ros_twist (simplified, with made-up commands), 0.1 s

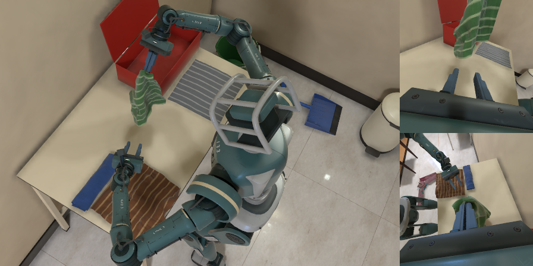R 511 -108 392, -1 66 -75, 100 1 0, 3. L 451 100 152, 32 -87 -38, -94 -34 -1, 36. Base. Camera -72 705 1758, 18 -44 -88, -86 -50 7

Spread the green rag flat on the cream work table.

right_twist: {linear: {x: 0.000, y: 0.000, z: 0.000}, angular: {x: 0.00, y: 0.00, z: 0.00}}
right_gripper: {position: 0.005}
left_twist: {linear: {x: 0.000, y: 0.000, z: 0.000}, angular: {x: 0.00, y: 0.00, z: 0.00}}
left_gripper: {position: 0.036}
cmd_vel: {linear: {x: 0.000, y: 0.000}, angular: {z: 0.00}}
